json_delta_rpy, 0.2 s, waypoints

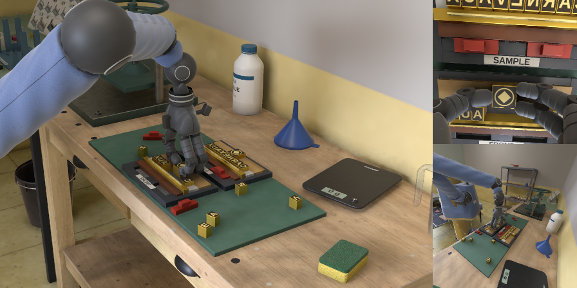R 545 -577 913, 1 0 -100, -51 -86 -1, 32, tips 0 -29 159, 15 26 160, -15 26 160. Base. Camera -680 -1281 1626, 81 41 -42, 45 -89 1

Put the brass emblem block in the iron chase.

{"arm": {"position": {"x": 0.5, "y": -0.6, "z": -1.2}, "rotation": {"roll": 0.0, "pitch": 0.1, "yaw": 0.0}, "grip": 0.25, "thumb": {"thumb_x": 0.0, "thumb_y": -3.5, "thumb_z": -0.1}, "index": {"index_x": 0.0, "index_y": 3.5, "index_z": 0.0}, "middle": {"middle_x": 0.0, "middle_y": 3.5, "middle_z": 0.0}}, "base": {"forward": 0.0, "left": -0.1, "turn_left": 0.0}}
